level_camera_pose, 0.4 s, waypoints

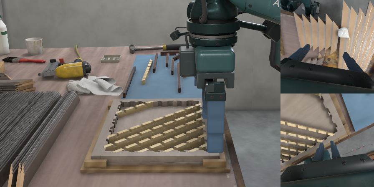R 163 400 1358, -1 100 0, 38 1 93, 22. L 92 250 618, 0 100 1, -8 1 -100, 110. Base. Camera 516, -1 30 95, 100 4 0
R541600589499600500538501593022 L523562405500600501492501400110 B500500500

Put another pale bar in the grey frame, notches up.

R544600618499600500572500569022
